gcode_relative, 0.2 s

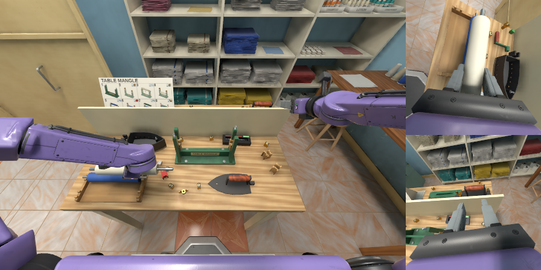R 606 -348 326, 82 9 -57, 12 -99 1, 38. L 401 297 162, 23 56 -80, 96 0 28, 43. Base. Head 0 50. Camera 127 1 705, 64 0 -77, 0 -100 0

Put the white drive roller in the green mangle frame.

T2 G91 G1 X16.6 Y-34.6 Z25.0 A0.1 B-1.5 C0.2 S33.4
